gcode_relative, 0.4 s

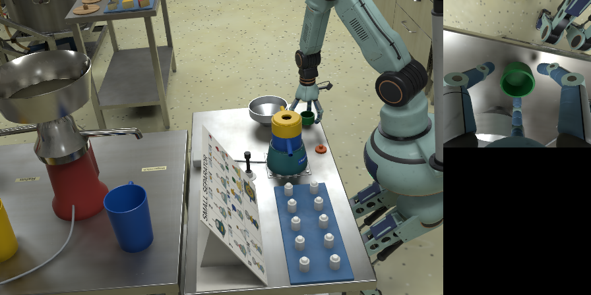R 203 -287 31, 0 0 -100, 31 95 0, 81, tips 0 -51 147, 40 23 147, -41 24 147. Base. Camera 488 1333 1063, 3 -82 -58, -100 2 -9

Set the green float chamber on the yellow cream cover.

G91 G1 X0.0 Y0.0 Z0.0 A0.0 B0.0 C0.0 S69.8
M100 (thumb) 0.0 7.5 0.0
M100 (index) -0.8 0.4 0.0
M100 (middle) 0.0 -0.2 0.0
